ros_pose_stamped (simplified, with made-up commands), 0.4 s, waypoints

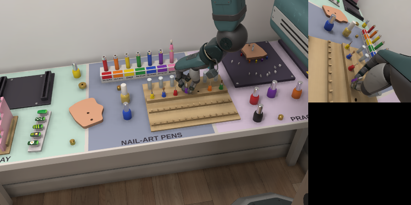R 327 305 36, 0 0 -100, 69 73 0, 0, tips 15 37 124, 16 57 125, 7 44 71. Base. Camera -391 500 674, 72 -9 -68, -17 -98 -5
pose: {position: {x: 0.3274, y: 0.3047, z: 0.0356}, orientation: {x: 0.370, y: 0.929, z: 0.000, w: 0.000}}
gripper: {position: 0.0000}
thumb: {thumb_x: 0.0150, thumb_y: 0.0374, thumb_z: 0.1241}
index: {index_x: 0.0161, index_y: 0.0573, index_z: 0.1248}
middle: {middle_x: 0.0067, middle_y: 0.0439, middle_z: 0.0715}
base: {forward: 0.0000, left: 0.0000, turn_left: 0.000}

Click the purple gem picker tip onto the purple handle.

pose: {position: {x: 0.3805, y: 0.3233, z: 0.0887}, orientation: {x: 0.395, y: 0.919, z: 0.000, w: 0.001}}
thumb: {thumb_x: 0.0159, thumb_y: 0.0483, thumb_z: 0.1208}
index: {index_x: 0.0178, index_y: 0.0473, index_z: 0.1214}
middle: {middle_x: 0.0067, middle_y: 0.0440, middle_z: 0.0675}
